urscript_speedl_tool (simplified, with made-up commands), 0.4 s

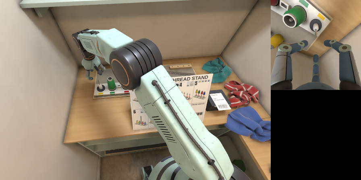R -250 545 517, -12 98 14, -98 -10 -16, 51, tips 0 -34 146, 30 17 147, -29 17 146. Base. Camera 707, 0 81 59, 100 0 0

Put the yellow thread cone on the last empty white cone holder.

speedl(in_tool([-0.133, -0.145, 0.032, -0.02, -0.17, 0.24]), a=5)
rq_move(163)
set_thumb([0.000, 0.000, 0.000])
set_index([0.000, 0.000, 0.000])
set_middle([0.000, 0.000, 0.000])
set_base([0.000, 0.000, 0.000])
